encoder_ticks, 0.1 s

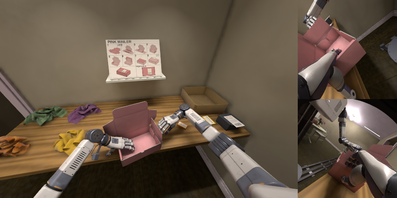R joints 52 29 -43 46 121 -106 -102, 536 -187 914, -24 55 -80, -33 73 60, 35, tips 15 21 124, 21 72 125, 4 71 125, -12 73 121, -28 75 109. L joints 29 25 -33 89 68 -79 -59, 505 103 817, 2 -2 -100, -3 100 -2, 96, tips 15 37 106, 21 -130 107, 5 -130 108, -12 -131 104, -31 -125 84. Torso joints 730. Base. Camera 134 -15 1462, 82 -14 -55, -17 -98 0
2636,2379,1558,2571,3423,841,890,35,15,21,124,21,72,125,4,71,125,-12,73,121,-28,75,109,2373,2335,1672,3065,2819,1145,1378,96,15,37,106,21,-130,107,5,-130,108,-12,-131,104,-31,-125,84,730,0,0,2048

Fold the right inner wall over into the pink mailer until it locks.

2635,2378,1565,2566,3426,874,901,36,15,21,124,21,73,125,4,73,126,-12,73,122,-28,75,109,2385,2326,1642,3045,2783,1130,1391,96,15,36,105,22,-130,107,6,-120,116,-12,-131,104,-30,-125,83,729,0,0,2048
